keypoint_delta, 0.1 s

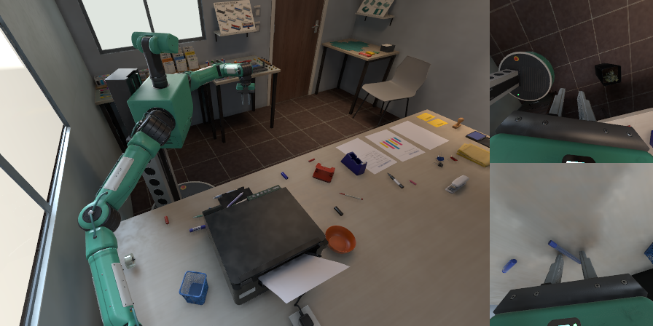R -233 912 115, 43 90 -5, 12 0 99, 33. L -6 679 1357, 1 100 0, 100 -1 -3, 26. Base. Camera 927, -1 67 75, 100 2 0

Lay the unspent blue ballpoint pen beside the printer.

R501503500500500496501500505 L501500499499500500499500500 B500500500
